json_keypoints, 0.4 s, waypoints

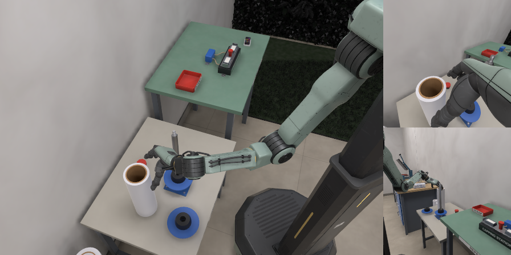R 252 648 326, 14 53 -84, 98 -19 4, 115, tips 19 -16 146, 27 123 150, 5 128 148, -16 129 144. Base. Camera -367 730 1300, 59 -25 -77, -40 -91 -2
{"arm": {"points": [234.9, 583.9, 426.3, 185.5, 660.7, 323.2, 318.0, 634.4, 328.8], "thumb": [19.3, -15.6, 145.9], "index": [26.9, 122.6, 149.8], "middle": [5.0, 128.3, 148.5], "ring": [-15.9, 128.9, 144.0]}, "base": [0.0, 0.0, 0.000]}

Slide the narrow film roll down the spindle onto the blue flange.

{"arm": {"points": [255.1, 583.9, 432.6, 201.8, 663.6, 333.6, 334.6, 638.0, 334.0], "thumb": [19.4, -15.7, 145.8], "index": [27.0, 127.7, 147.8], "middle": [5.0, 128.2, 149.2], "ring": [-15.9, 128.8, 144.1]}, "base": [-0.2, 0.0, 0.000]}
